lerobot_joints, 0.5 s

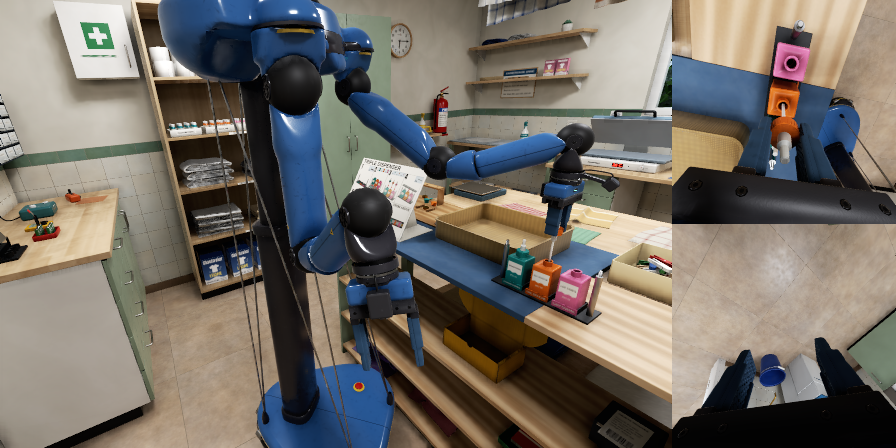R joints 46 -3 134 0 -112 34, 326 -472 180, 22 -23 -95, 96 20 18, 69. L joints -16 47 63 0 -110 156, 657 55 205, 0 0 -100, -63 -78 0, 30. Torso joints 796. Base. Camera 391 -864 555, -32 87 -36, 95 32 -5
{"right_j1.pos": 46.0, "right_j2.pos": -3.0, "right_j3.pos": 133.6, "right_j4.pos": -0.1, "right_j5.pos": -111.8, "right_j6.pos": 33.7, "right_grip.pos": 73, "left_j1.pos": -15.5, "left_j2.pos": 46.5, "left_j3.pos": 63.5, "left_j4.pos": 0.0, "left_j5.pos": -110.2, "left_j6.pos": 156.4, "left_grip.pos": 32, "t1.pos": 795.9, "forward.pos": 0.0, "left.pos": 0.0, "turn_left.pos": 0.0}

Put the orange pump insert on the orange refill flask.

{"right_j1.pos": 46.1, "right_j2.pos": -3.0, "right_j3.pos": 133.6, "right_j4.pos": -0.1, "right_j5.pos": -111.8, "right_j6.pos": 33.7, "right_grip.pos": 73, "left_j1.pos": -15.4, "left_j2.pos": 44.3, "left_j3.pos": 57.7, "left_j4.pos": 0.0, "left_j5.pos": -102.1, "left_j6.pos": 156.3, "left_grip.pos": 0, "t1.pos": 795.9, "forward.pos": -0.1, "left.pos": 0.0, "turn_left.pos": 0.0}
